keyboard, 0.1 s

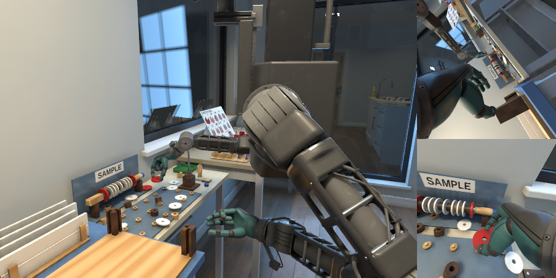R -244 459 1257, -26 91 -32, -78 -1 62, 25, tips 16 19 124, 15 72 125, 6 45 63, -10 43 56. L 10 428 745, -100 2 -8, 8 1 -100, 45, tips 15 -17 124, 24 -77 126, 7 -77 125, -10 -40 66. Base. Camera 557, 0 22 98, 100 0 0

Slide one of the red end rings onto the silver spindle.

R> d7 r20 w8 q1 x15 thumb 0 2 0 index 0 -2 0 L> x1
